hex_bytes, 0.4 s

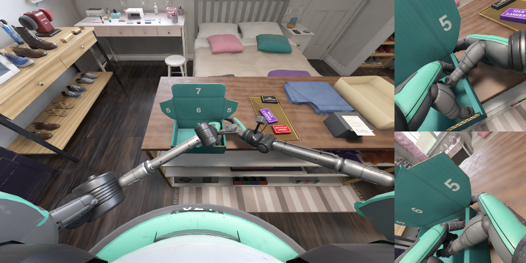R 91 485 384, -96 23 12, 16 17 97, 96, tips 15 -12 123, 24 106 124, 7 107 125, -9 41 65, -22 39 60. L 98 524 332, 26 97 -1, -6 1 -100, 71, tips 15 -4 125, 22 -90 126, 6 -90 126, -10 -40 66, -21 -39 60. Base. Head 0 52. Camera 1374, 0 81 58, 100 0 0

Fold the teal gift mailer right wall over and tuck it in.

7248338298008008000008008008008008008008008008008008008008008008007F27FB82B8008008003D280080080082281C808800800800800800800800800800800800800800800
